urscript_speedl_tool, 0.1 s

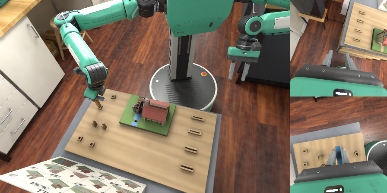R -313 734 519, -34 93 12, 32 -1 95, 17. L 333 662 533, -13 85 -52, -97 0 23, 40. Camera 848, -8 82 57, 100 9 0

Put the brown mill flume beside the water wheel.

speedl(in_tool([-0.049, -0.022, -0.115, 0.28, -0.01, -0.71]), a=5) # right
rq_move(254) # right
speedl(in_tool([0.000, 0.000, 0.000, 0.00, 0.00, 0.00]), a=5) # left
rq_move(162) # left
